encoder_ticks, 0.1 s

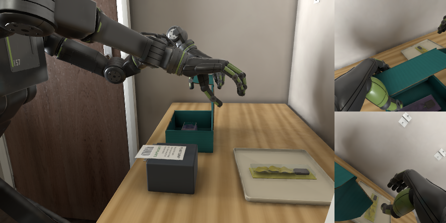R joints 99 30 -114 88 24 -55 98, 692 -148 197, 50 -5 -86, 86 -6 51, 44, tips 15 18 125, 21 76 125, 4 76 125, -13 77 122, -27 79 110. L joints 58 13 -22 68 43 -77 16, 665 107 179, -3 -38 -92, -98 18 -4, 81, tips 15 2 124, 21 -95 126, 4 -94 125, -13 -95 122, -27 -92 108. Torso joints 373. Base. Camera 551 -797 347, -3 96 -28, 100 2 -3
3175,2387,747,3045,2316,1421,3159,44,15,18,125,21,76,125,4,76,125,-13,77,122,-27,79,110,2708,2193,1798,2822,2537,1173,2229,81,15,2,124,21,-95,126,4,-94,125,-13,-95,122,-27,-92,108,373,0,0,2048

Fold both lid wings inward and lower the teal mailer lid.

3175,2387,747,3044,2316,1420,3159,44,15,17,125,21,76,125,4,76,125,-13,78,122,-27,79,110,2704,2196,1799,2828,2538,1171,2230,80,15,1,124,21,-95,125,5,-94,125,-13,-95,122,-27,-95,107,373,0,0,2048
